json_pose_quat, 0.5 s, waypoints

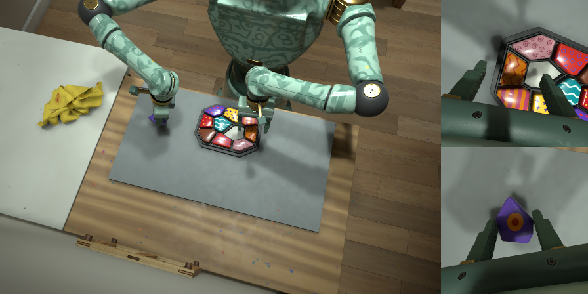R 470 -272 85, 12 -26 -96, -92 -40 -1, 50. L 434 59 96, 30 4 -95, 14 -99 0, 77. Base. Camera 849 97 1097, -30 -12 -95, -28 96 -3
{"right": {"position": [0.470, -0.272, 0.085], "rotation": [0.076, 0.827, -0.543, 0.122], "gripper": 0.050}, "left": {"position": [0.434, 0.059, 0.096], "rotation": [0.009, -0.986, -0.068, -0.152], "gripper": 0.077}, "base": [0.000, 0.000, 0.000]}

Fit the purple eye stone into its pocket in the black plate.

{"right": {"position": [0.456, -0.133, 0.099], "rotation": [0.077, 0.831, -0.537, 0.122], "gripper": 0.046}, "left": {"position": [0.462, 0.157, 0.151], "rotation": [0.010, -0.977, -0.063, -0.205], "gripper": 0.088}}
